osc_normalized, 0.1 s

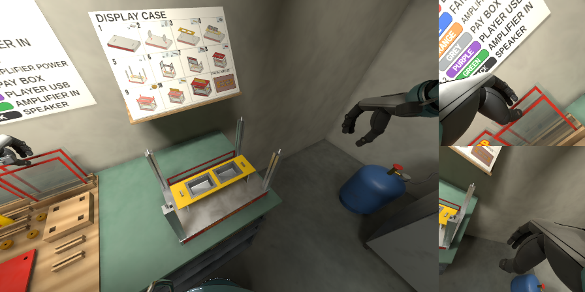R 439 -360 371, 0 0 -100, 100 0 0, 36, tips 15 21 124, 21 72 125, 4 72 126. L 456 630 258, 29 16 -95, -83 -46 -33, 18, tips 15 -30 124, 21 -63 125, 4 -63 125. Base. Head 0 45. Camera 120 0 645, 71 0 -70, 0 -100 0

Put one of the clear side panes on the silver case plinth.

[0.000, 0.000, 0.000, 0.000, 0.000, 0.000, 0.25, 0.000, 0.000, 0.000, 0.000, 0.000, 0.000, 0.000, 0.000, 0.000, -0.002, 0.017, -0.003, 0.007, -0.005, -0.004, 0.63, 0.000, 0.000, 0.000, 0.000, 0.000, 0.000, 0.000, 0.000, 0.000, 0.000, 0.000, 0.000, 0.000, 0.000]
